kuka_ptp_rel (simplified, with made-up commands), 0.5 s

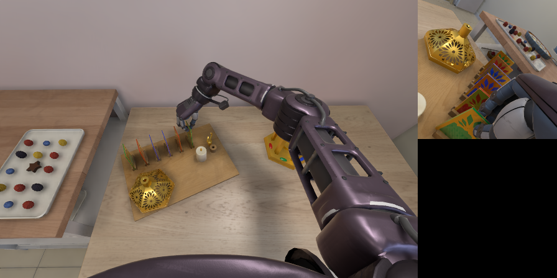R joints 73 10 -85 57 115 -70 -78, 508 71 109, -3 6 -100, -42 91 7, 1, tips 12 31 105, 20 45 105, 5 45 106, -9 34 56, -18 33 50. Torso joints 648. Base. Head 0 56. Camera 123 -1 607, 56 0 -83, 0 -100 0

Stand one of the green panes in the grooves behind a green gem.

PTP_REL {A1 6.86, A2 8.50, A3 -1.52, A4 17.65, A5 -2.65, A6 10.02, A7 24.53}
GRIP(0.0)
SET_thumb({thumb_x 1.1, thumb_y 11.5, thumb_z -4.0})
SET_index({index_x -0.5, index_y -4.6, index_z -1.1})
SET_middle({middle_x 0.1, middle_y -2.9, middle_z -2.5})
SET_ring({ring_x 0.0, ring_y -0.1, ring_z -3.3})
SET_little({little_x 0.5, little_y 0.1, little_z -2.8})
SET_torso({t1 0.9})
